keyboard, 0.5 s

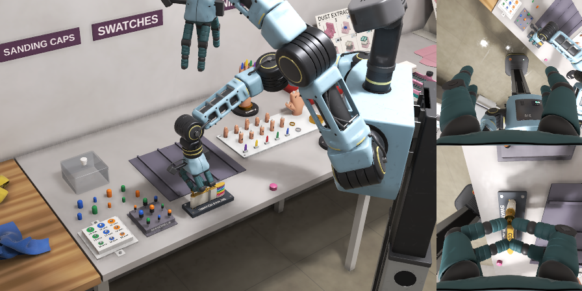R -28 1098 1427, 14 99 -2, -58 9 81, 5, tips 19 -10 109, 19 11 108, -19 6 107, -19 -6 107. L -23 544 1212, 0 100 0, 25 0 97, 112, tips 19 66 131, 19 -66 131, -19 -66 131, -19 66 131. Base. Camera 1168, 2 55 84, 100 -3 0

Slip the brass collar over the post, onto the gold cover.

R> f5 x5
